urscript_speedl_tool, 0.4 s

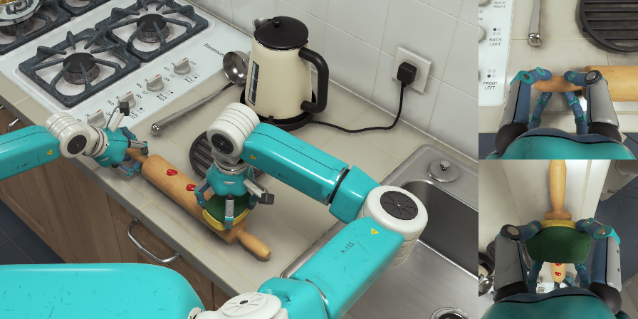R -29 958 803, -6 99 10, -100 -6 -2, 69, tips 0 -41 124, 42 0 124, 0 41 123, -41 0 124. L -232 1021 997, 47 74 48, 87 -47 -12, 31, tips 0 21 122, 23 0 123, 0 -24 123, -21 0 122. Camera 1964, -1 72 69, 100 1 0

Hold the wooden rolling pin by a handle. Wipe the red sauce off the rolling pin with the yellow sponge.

speedl(in_tool([0.000, 0.000, 0.000, 0.00, 0.00, 0.00]), a=5) # right
rq_move(145) # right
set_thumb([0.000, 0.000, 0.000]) # right
set_index([0.000, 0.000, 0.000]) # right
set_middle([0.000, 0.000, 0.000]) # right
set_ring([0.000, 0.000, 0.000]) # right
speedl(in_tool([0.000, 0.000, 0.000, 0.00, 0.00, 0.00]), a=5) # left
rq_move(222) # left
set_thumb([0.000, 0.000, 0.000]) # left
set_index([0.000, 0.000, 0.000]) # left
set_middle([0.000, 0.000, 0.000]) # left
set_ring([0.000, 0.000, 0.000]) # left
